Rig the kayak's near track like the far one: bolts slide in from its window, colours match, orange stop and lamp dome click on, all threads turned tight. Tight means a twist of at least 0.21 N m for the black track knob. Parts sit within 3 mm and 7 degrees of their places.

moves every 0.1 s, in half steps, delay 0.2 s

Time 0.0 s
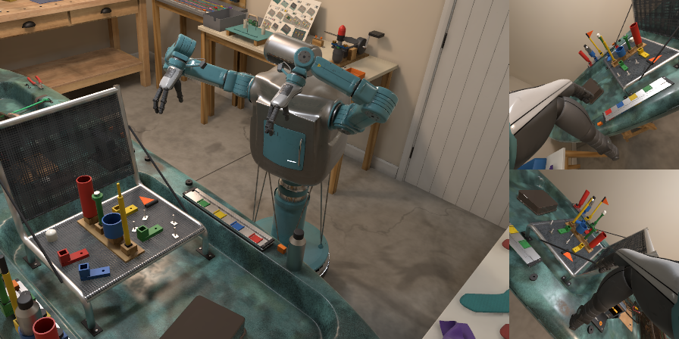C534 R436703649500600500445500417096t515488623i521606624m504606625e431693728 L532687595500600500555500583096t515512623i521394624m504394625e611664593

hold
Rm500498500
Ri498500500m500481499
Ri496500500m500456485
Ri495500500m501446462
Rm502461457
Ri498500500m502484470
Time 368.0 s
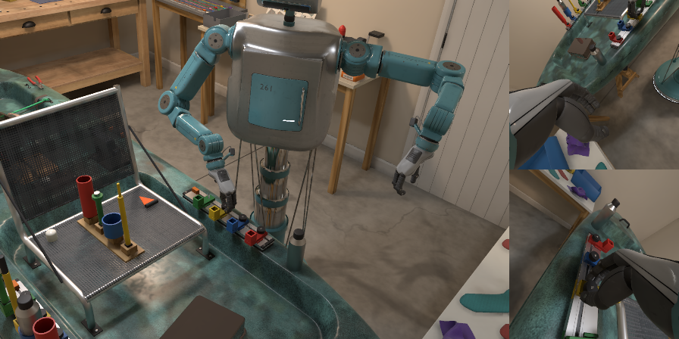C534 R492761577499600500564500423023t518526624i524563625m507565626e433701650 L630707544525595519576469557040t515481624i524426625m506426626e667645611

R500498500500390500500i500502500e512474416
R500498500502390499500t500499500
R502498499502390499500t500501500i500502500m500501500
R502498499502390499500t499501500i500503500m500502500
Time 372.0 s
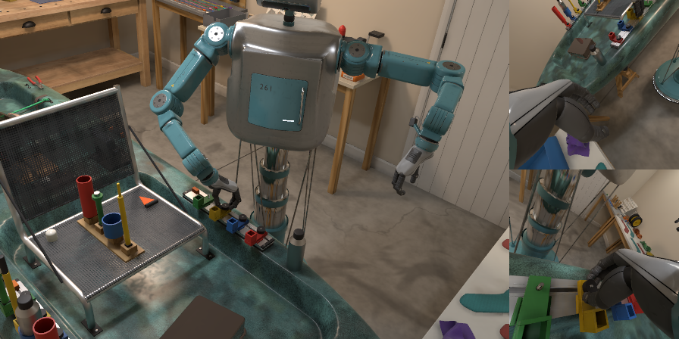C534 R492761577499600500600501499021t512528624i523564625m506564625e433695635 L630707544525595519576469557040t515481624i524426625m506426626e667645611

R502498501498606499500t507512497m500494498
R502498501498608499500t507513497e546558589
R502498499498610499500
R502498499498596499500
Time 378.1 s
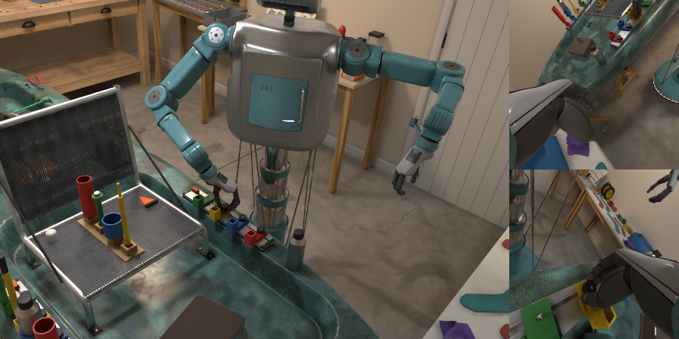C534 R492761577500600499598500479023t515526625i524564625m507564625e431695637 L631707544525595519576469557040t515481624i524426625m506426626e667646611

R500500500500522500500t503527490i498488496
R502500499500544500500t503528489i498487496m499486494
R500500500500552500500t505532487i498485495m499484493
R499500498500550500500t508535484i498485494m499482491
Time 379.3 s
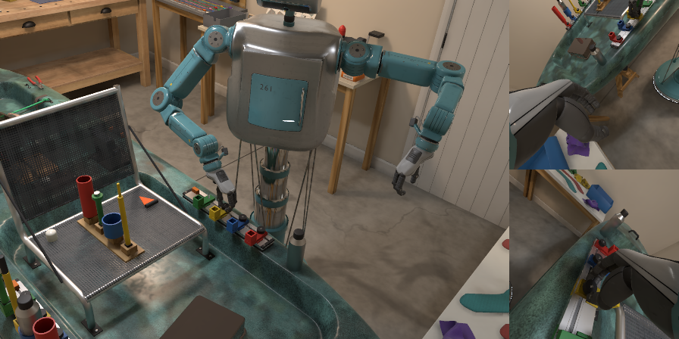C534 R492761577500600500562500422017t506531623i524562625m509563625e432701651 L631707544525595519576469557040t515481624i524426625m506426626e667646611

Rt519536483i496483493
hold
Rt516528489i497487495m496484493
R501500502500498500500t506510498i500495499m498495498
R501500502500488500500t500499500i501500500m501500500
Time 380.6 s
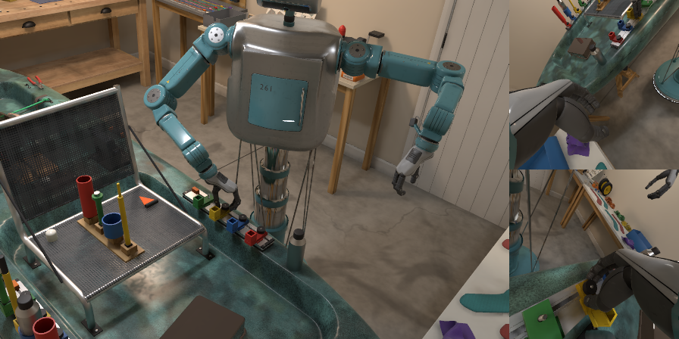C534 R492761577500600499597500477030t509524624i525568625m510570625e430693637 L631707544525595519576469557040t515481624i524426625m506426626e667646611

Rt502505500i499495500m499496500
R500502500501500502500t501505500m500495500
Rt501502500i500495500m500495500
Rt500499500i500495500m500495500
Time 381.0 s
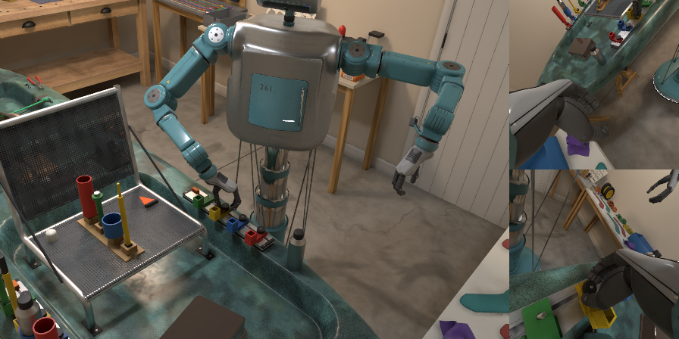C534 R492761577500600499598500479026t515526624i524566625m507568625e430694636 L631707544525595519576469557040t515481624i524426625m506426626e667646611

Ri500495500m499500500
Rt502515496i499495498m499494497
R498500501t503529490i498489495m499488494
R498500501500502500500t504531489i498488495m500487494
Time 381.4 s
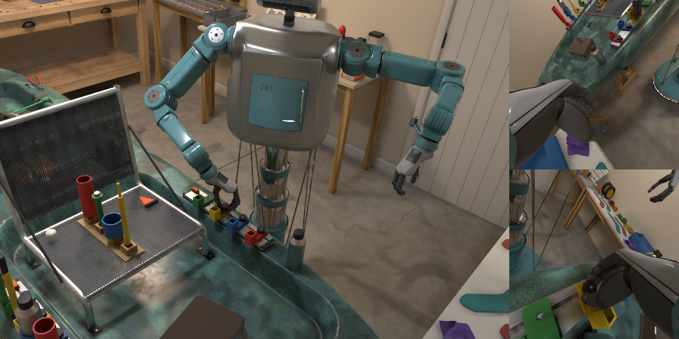C534 R492761577500600499598500479023t514525624i524562626m506564626e430694636 L631707544525595519576469557040t515481624i524426625m506426626e667646611

R500498500500516500500t503526491i498488496m500488495
R502498499500528500500t503526491
R502498499499526498500t504527490i498487496m499487495
R500498500499518498500t506530488i497487495m499486494
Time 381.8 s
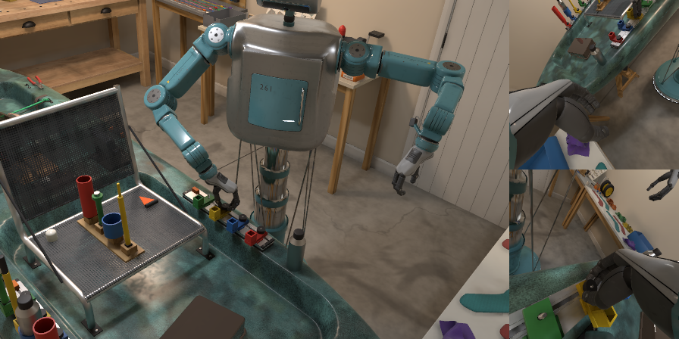C534 R492761577499600499597500474019t514529624i524562625m506563625e429694637 L631707544525595519576469557040t515481624i524426625m506426626e667646611

R501500498500514500500t507533486i497486494m499484493
R501500498500512500500t509536484i497484493m499482491
R499498498500514500500m499482492
R499498498500514500500i497485494
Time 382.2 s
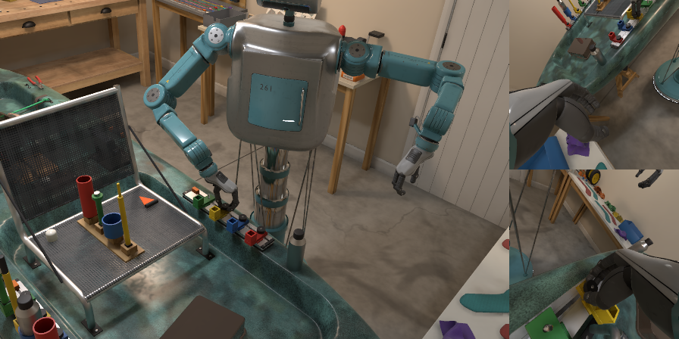C534 R492761578500600500592500460018t511529624i524561625m506564625e429694640 L631707544525595519576469557040t515481624i524426625m506426626e667646611

R499498498500514500500
R499498498500514500500
R499498496500514500500t513536484m499481491
R499498496498514501500
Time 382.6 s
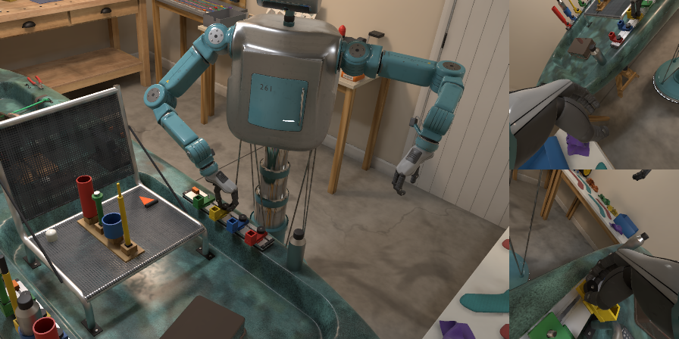C534 R492761578500600500588500452018t510530623i525560624m506564625e428695642 L631707544525595519576469557040t515481624i524426625m506426626e667646611

R499498498498514501500
R499498496500514500500
R499498496500514500500t515536484i496485494
R499498496500514500500
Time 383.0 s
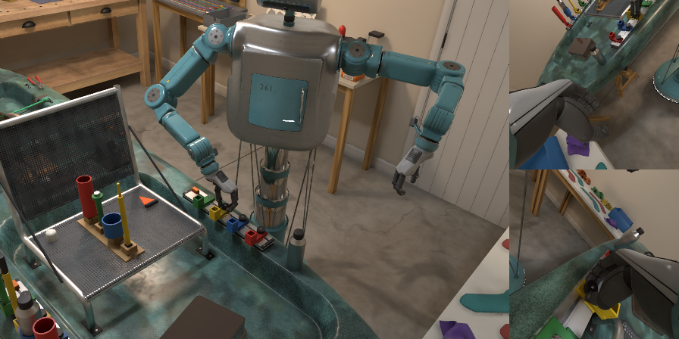C534 R492761578500600500582500443017t509530623i525560624m505564625e429696645 L631707544525595519576469557040t515481624i524426625m506426626e667646611

R499498496500514500500t517536484
R499498496500516500500
R499498496500516500500
R499498496498516501500t518537483
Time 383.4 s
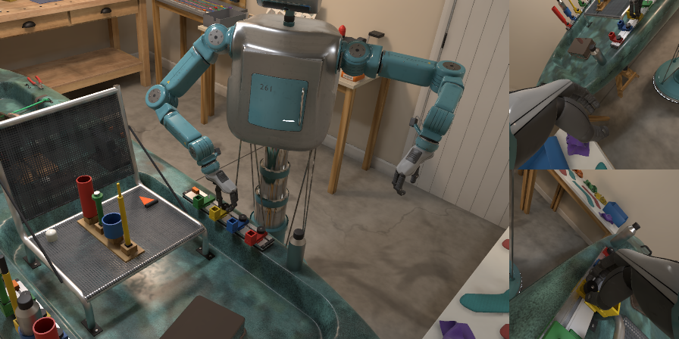C534 R492761578500600500578500437018t508530623i524560624m505564625e429697646 L631707544525595519576469557040t515481624i524426625m506426626e667646611

R499498496498516501500
R497498497500514500500
R497498497500514500500t519537483
R496498495499516502500
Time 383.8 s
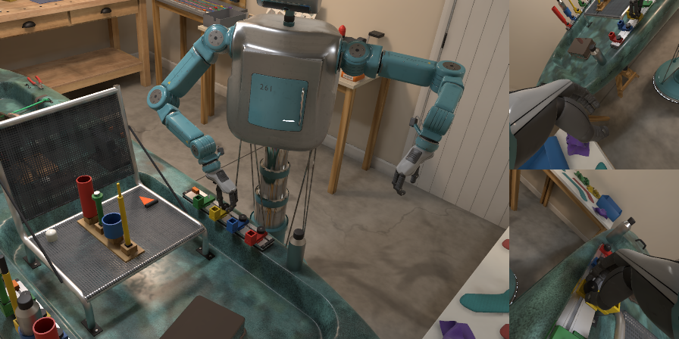C534 R493761578500600500571500429018t509529623i524560624m505564625e430699649 L631707544525595519576469557040t515481624i524426625m506426626e667646611

R492498494499516502500t503529486m500479490
R487500499501514502500t493514494i498486495m500482492
Rt492514493
R486500502501504502500i498484494m499483492
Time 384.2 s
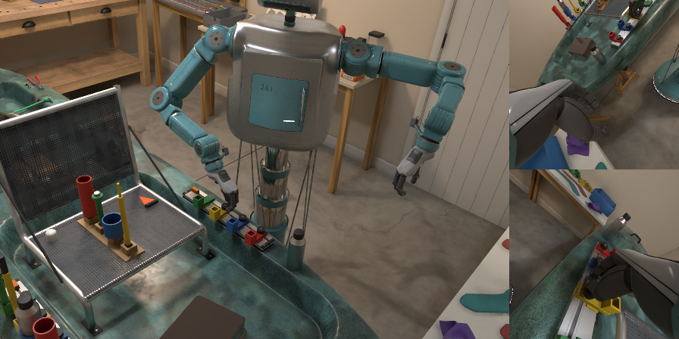C534 R494761577501600499564499423000t528551616i522556623m506559624e432701650 L631707544525595519576469557040t515481624i524426625m506426626e667646611

R486502502t493515492i498482493m499481491
hold
Rt493517491m499481490
Ri496481492m499481490
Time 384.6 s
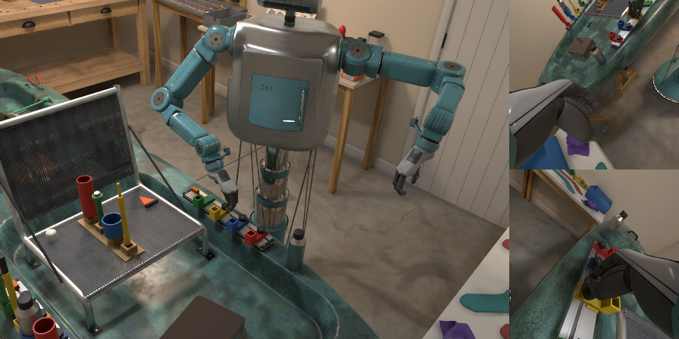C534 R494761577501600499562499421000t527552617i523556625m506558625e433702651 L631707544525595519576469557040t515481624i524426625m506426626e667646611

Rt495517491
R485502506501496504500t495507496i497488495m499488493
R485504506501488504500t491487504i499502499m504503498
R488506508503458503500t489473506i501511500m502511500
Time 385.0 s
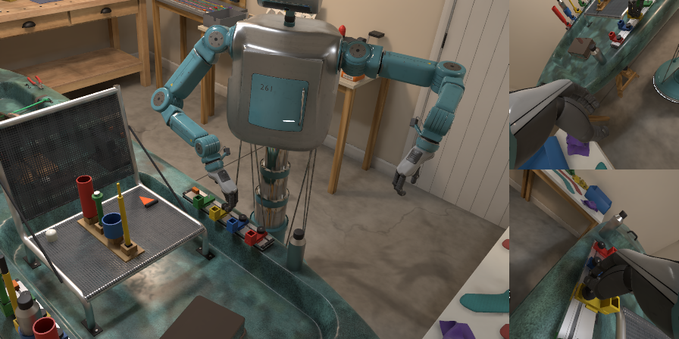C534 R494761577501600499561498421000t528552618i524557625m502556625e433702651 L631707544525595519576469557040t515481624i524426625m506426626e667646611

R488504508503428503500t488469507i501511500m501513500
R484504502501414504500t486466507m501511501
R481508497499416502500t486485506i500496500m501498501
R481506493498446501500t488494504i500496500m501496500
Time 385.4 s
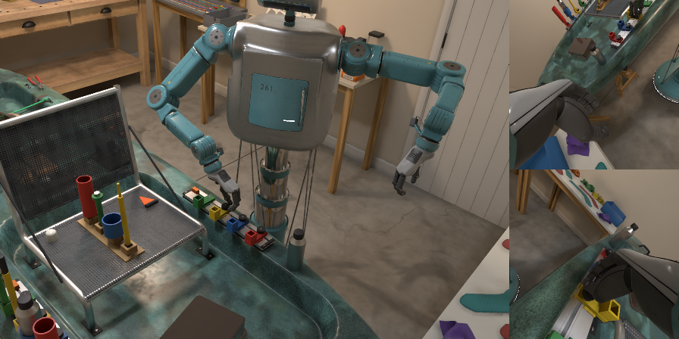C534 R495760578501600500582499442007t527544619i524566625m505566624e429696644 L631707544525595519576469557040t515481624i524426625m506426626e667646611

R481506491499478502500t488494504i500495500m500495500
R485508490t488494504i500495500m500495500
Rt488493504
Rt487493504i500495500m500495500
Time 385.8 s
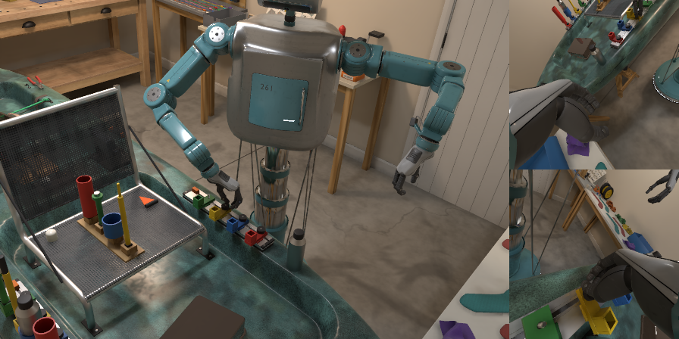C534 R494760579501600500598499478006t527544621i524564625m507565625e429692636 L631707545525595519576469557040t515481624i524426625m506426626e667646611

Rt487495503i500495500m500499500
Rt487496503i500495500
Rt487497503i499494500
Rt487497502i499493499
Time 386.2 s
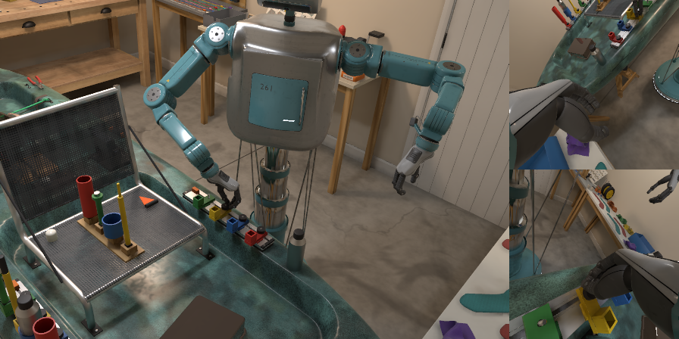C534 R494760579500600500598500479000t528545622i524558626m506562626e429692636 L631707545525595519576469557040t515481624i524426625m506426626e667646611

Rt489505497i498492497m499493497
Rt491518490i496485493m499486494
Rt493528482i495480490m499481491
hold
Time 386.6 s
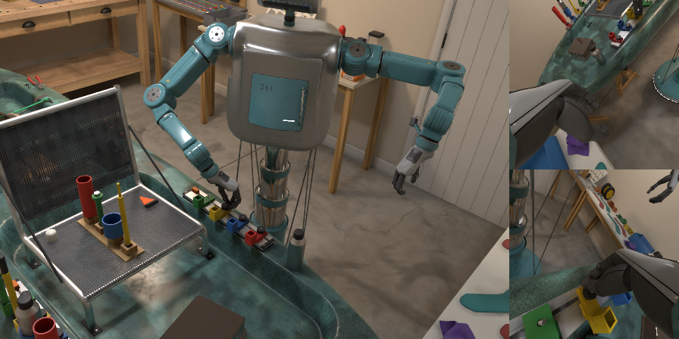C534 R493760579500600500598500479000t528547623i525556627m506561625e429692635 L631707545525595519576469557040t515481624i524426625m506426626e667646611

R489504491498504501500t493525485
R483504492501524502500
R482504495501542502500i501480491
R482504495499532502500
